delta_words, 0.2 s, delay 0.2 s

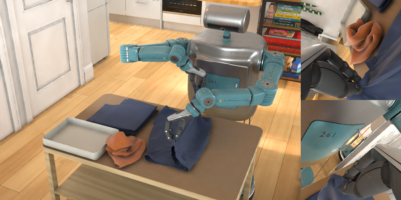R 233 851 1718, 3 100 7, 100 -3 1, 0, tips 14 36 126, 22 52 126, 3 51 127. L 94 909 1354, -16 92 -35, 97 9 -22, 0, tips 15 -37 126, 23 -51 126, 5 -50 127. Base. Camera 1829, 0 47 88, 100 0 0

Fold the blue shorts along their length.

R left 11 down 15 away 6 tipnear 1 close 1t502519494i498490496m501491496 L left 7 down 9 away 3 ccw 1 tipleft 1t501480493i497512495m500508496 B500500500
